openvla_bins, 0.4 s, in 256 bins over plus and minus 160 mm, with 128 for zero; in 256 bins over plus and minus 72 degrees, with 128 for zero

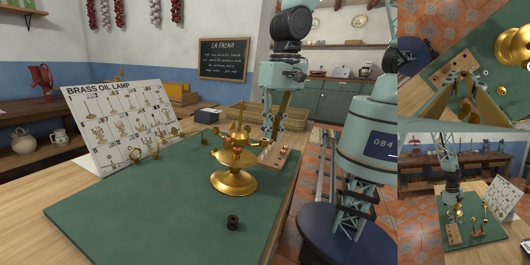R 256 8 678, -2 94 35, -98 5 -19, 18. Camera 355, 3 -94 -35

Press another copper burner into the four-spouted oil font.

63 96 117 128 128 128 15
